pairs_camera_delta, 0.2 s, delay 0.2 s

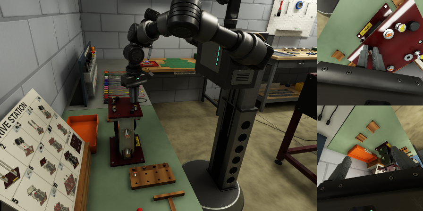R -119 -321 1284, -18 98 -3, 95 17 -26, 100. L -113 -28 900, -4 90 43, -70 28 -65, 12. Camera 1394, 4 -90 -43

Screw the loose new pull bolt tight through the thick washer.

R: position x=+0 y=+0 z=+0 | L: position x=-5 y=+1 z=-1 rotation rx=-2.4 ry=+52.6 rz=+25.3 grip=-4
